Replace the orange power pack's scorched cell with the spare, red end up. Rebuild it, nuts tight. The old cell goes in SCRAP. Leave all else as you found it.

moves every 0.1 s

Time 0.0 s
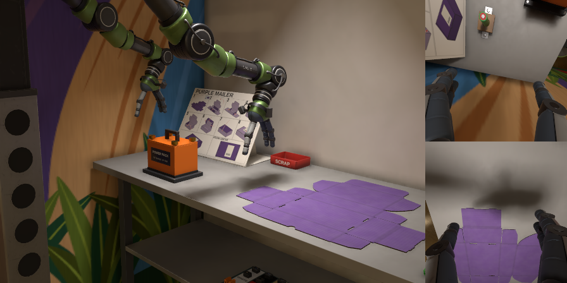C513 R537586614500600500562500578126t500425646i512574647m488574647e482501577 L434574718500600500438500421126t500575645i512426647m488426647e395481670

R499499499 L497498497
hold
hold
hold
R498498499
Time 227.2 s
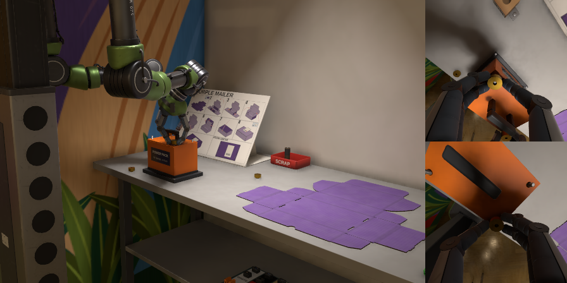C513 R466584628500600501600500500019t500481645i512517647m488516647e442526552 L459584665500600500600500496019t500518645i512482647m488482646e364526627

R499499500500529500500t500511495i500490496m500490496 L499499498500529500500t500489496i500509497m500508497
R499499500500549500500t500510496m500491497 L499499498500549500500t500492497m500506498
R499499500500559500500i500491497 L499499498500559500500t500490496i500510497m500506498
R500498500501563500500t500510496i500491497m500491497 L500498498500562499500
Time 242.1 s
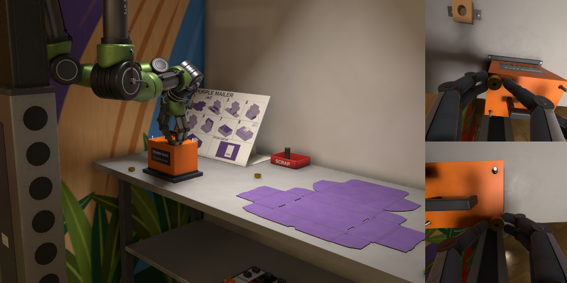C513 R466584629501600500580499439024t500478644i512519646m488520646e436526541 L459585665499600501577501437025t500521645i512478647m488479646e373525633

R499499499500436500500t500501502i500497501m500496501 L500499499500436499500t500497501i500505500m500503501
R499499499500437501500t500502501m500496500 L500499499500437498500i500505500
R498499499500451501500t500505500 L501499499500452498500t500499500i500501500m500501500
Rt500505499i500497499m500496499 L501499499500471498500t500494498i500505499m500505499
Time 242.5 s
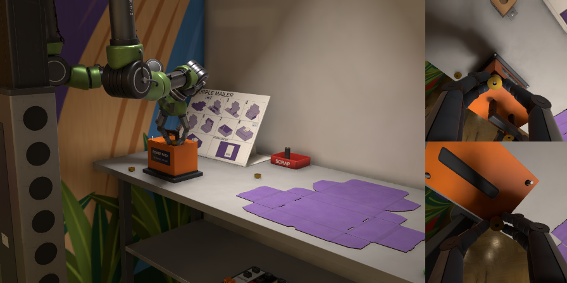C513 R466584628501600501600499497019t500481646i512517647m488517647e442526551 L460585665499600500600501493019t500518645i512482647m488482647e365526628

R499499500500501501500t500510496i500492497m500492497 L500499499500501499500t500487495i500510497m500510497
R499499500500529500500 L499499498500529499500t500484493i500513495m500513495
R499499500500549500500t500506498m500493498 L499499498500549500500t500490496i500509497m500508497
R499498500500559500500 L499499498500559500500t500493498i500507498m500504499
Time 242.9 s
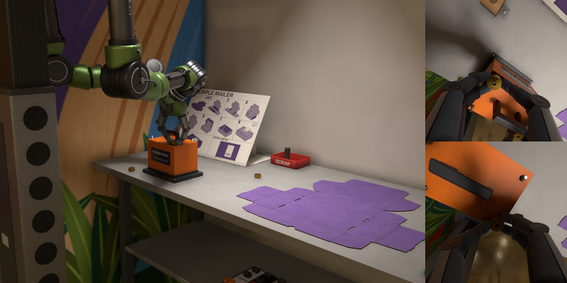C513 R466584629501600500595499470015t500483645i512516646m488515646e441526549 L459585665499600501594501467014t500515644i512483646m488485646e367526628

R500498500500563501500t500507498i500492498m500492498 L499498498500563500500t500494498i500506498
R500498500501564501500i500493498m500493498 L499498498499564499500
R500499500501564500500t500508497 L500499499499564499500t500494498i500506498m500503499
R499499500501563500500 L500499499499563500500t500495498i500505498
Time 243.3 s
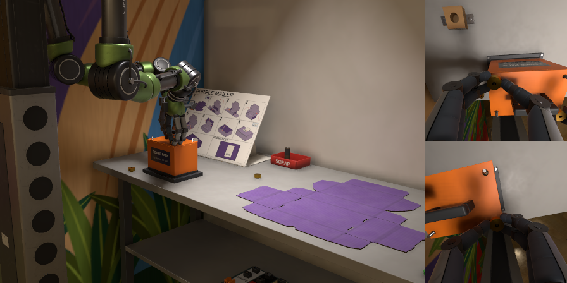C513 R466584629500600499555499416015t500483645i512515646m488514646e436526539 L459585665500600501552501414015t500515644i512483646m488484646e375525634

R499498500502548500500t500507498i500495498m500494498 L500498499499548500500i500506498
R499498500502529500500t500506498m500495498 L500498499499530500500t500494498m500505498
Lt500492497i500508497m500506497
Rt500505498 Lm500507497
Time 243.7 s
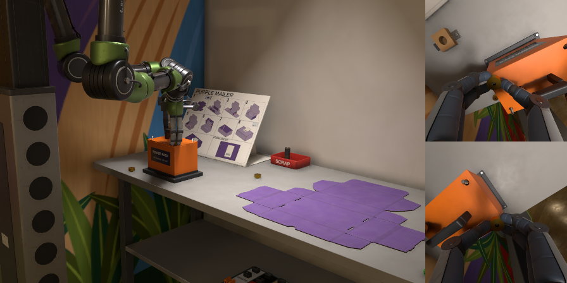C513 R466584629500600500524500403015t500483645i512516646m488515646e433525534 L459585665500600500520500402014t500515644i512483646m488484646e381524637

hold
Lt500492497i500509497
Rt500504499i500496499m500495499 Lt500493498i500508498
R499499500500501500500t500502499i500498499m500498499 Lt500497499i500503499m500503499
R499499500500500500500t500499500i500501500m500501500 Lt500501500i500499500m500499500
R499499499500486500500t500498500i500502500m500502500 L501499500501485500500t500502500i500498500m500498500
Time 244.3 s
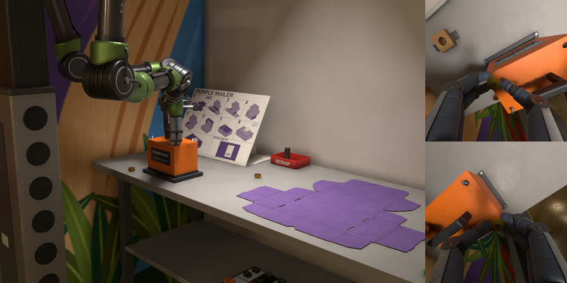C513 R466584629500600500523500403017t500482645i512517647m488516647e433525533 L459585665500600500519500402016t500515645i512482647m488483646e381524638

R499499499500467500500t500497500i500503500m500503500 L501499500501466500500t500503500i500497500m500497500
R499499499500450500500t500496500i500504500m500504500 L501500500501449500500t500504500i500496500m500497500
R498500499500441500500t500495500i500505500m500506500 L500500500500440499500t500506500m500496500
R499499500500437500500 L500499500500437499500t500506501
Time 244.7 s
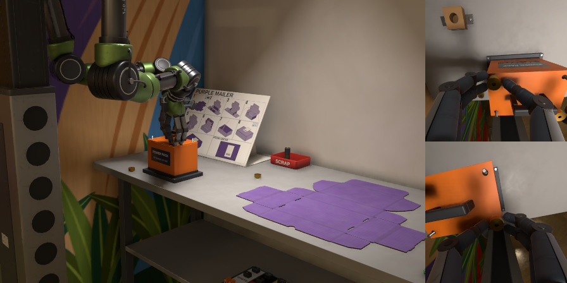C513 R466584629501600500568499427027t500477645i512522647m488521647e435526539 L459585665499600501565501424026t500521645i512477647m488478646e376525634

R499499499500436500500t500501501i500497500m500496500 L500499500500436499500t500499501i500503500m500502500
R499499499500436500500t500504501i500495500 L500499500500436498500i500505500m500504500
R499499499500437501500i500495500 L500499499500438498500t500496500i500505500
R498499499500451501500t500501500i500499500m500498500 L500499499500452498500t500499500i500501500m500501500
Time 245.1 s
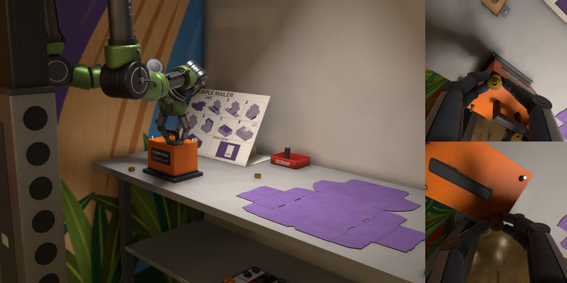C513 R466584628501600501599499486020t500480646i512518647m488517647e441526549 L459585665499600500599501483021t500519645i512481647m488481646e367526629

Rt500507497i500494498m500494498 Lt500495499i500504499m500503499
R499499500499501501500t500512496i500491497m500490497 L500499499500501499500t500489496i500509497m500508498
R500499500500529500500t500511496 L500499499500529500500t500484493i500513495m500512496
R500499500500549500500m500491497 L499499499500548500500t500486494
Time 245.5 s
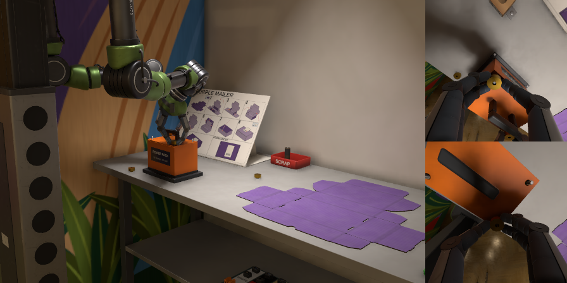C513 R466584629501600500599499485016t500483645i512516646m488516647e442526551 L460585665499600500598501482015t500516644i512483646m488484646e365526628

R500499500500559500500t500509497 L499498498500559500500t500489496i500511497m500508498
R500499500501563501500 L499498498500563499500t500487495i500512496m500509497
R499499500501564501500 L500498499500565499500t500486494i500513495
R500499500501564500500t500511496i500493497m500491496 L500498499499565499500
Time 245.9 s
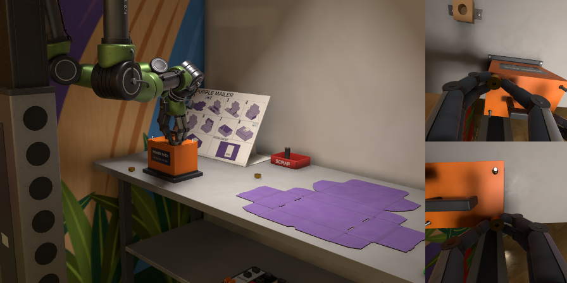C513 R466584629500600499568499427016t500482645i512516646m488516647e437526542 L459585665500600502566501425015t500515644i512483646m488485646e372525632

R500499500501563500500t500509497i500493498m500492497 L500498499499563500500t500488495i500511496m500508497
R500499500501549500500t500504499i500497499m500497499 L500498499499549500500t500495499i500504499m500503499
Rt500499500i500501500m500501500 L501498499499530500500t500501500i500499500m500499500
R499499500501499500500t500498500i500502500m500502500 L501498499499500500500t500502500i500498500m500499500
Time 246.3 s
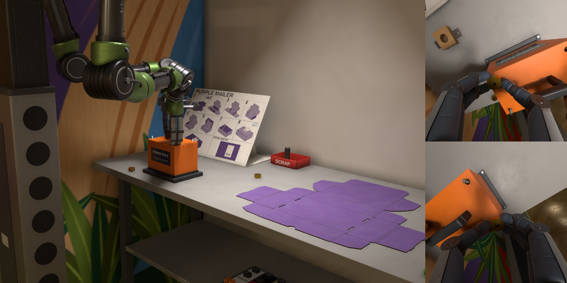C513 R466584629500600500526500403019t500481645i512517646m488517647e434525535 L459585665500600501523501403017t500517645i512482647m488482646e380524637

R498499499501472499500t500497500i500503500m500503500 L502498500500472500500t500503500i500497500m500498500
R498499499501452499500t500496500i500504500m500504500 L501499500500452500500t500504500i500496500m500497500
R498499499501441500500t500495500i500505500m500506500 L501499500500441500500t500505501i500496500m500496500
R499499499500437500500t500497500m500504500 L499499499499437499500t500505501m500496500
